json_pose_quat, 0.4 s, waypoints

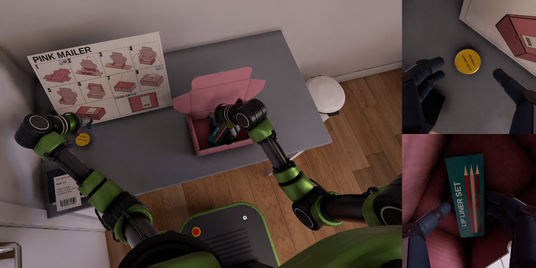R 480 -39 799, 0 0 -100, -77 -63 0, 55, tips 0 -37 145, 12 35 147, -12 36 147. L 577 476 825, 12 6 -99, 49 -87 0, 74, tips 0 46 145, 12 -45 146, -12 -45 146. Base. Camera 142 188 1770, 32 -14 -94, -27 -96 5
{"right": {"position": [0.480, -0.039, 0.799], "rotation": [0.001, 0.904, -0.427, 0.000], "gripper": 0.055, "thumb": [0.000, -0.037, 0.145], "index": [0.012, 0.035, 0.147], "middle": [-0.012, 0.036, 0.147]}, "left": {"position": [0.577, 0.476, 0.825], "rotation": [0.016, -0.965, -0.251, -0.067], "gripper": 0.074, "thumb": [0.000, 0.046, 0.145], "index": [0.012, -0.045, 0.146], "middle": [-0.012, -0.045, 0.146]}, "base": [0.000, 0.000, 0.000]}

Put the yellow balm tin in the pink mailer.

{"right": {"position": [0.479, -0.041, 0.824], "gripper": 0.056, "index": [0.012, 0.036, 0.147]}, "left": {"position": [0.580, 0.478, 0.807], "thumb": [0.000, 0.047, 0.145]}}
